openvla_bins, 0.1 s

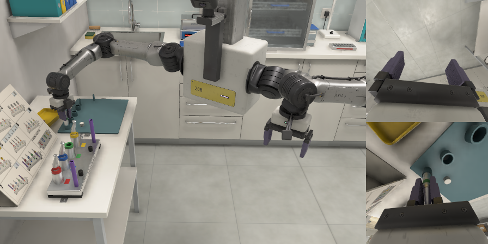R -537 -27 1518, -2 85 53, 54 -43 72, 16. L 291 64 947, -1 85 53, -84 -29 45, 94. Base. Camera 851, 2 -85 -53

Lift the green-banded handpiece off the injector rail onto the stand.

128 131 130 128 128 128 0 128 128 128 128 128 128 255 128 128 128
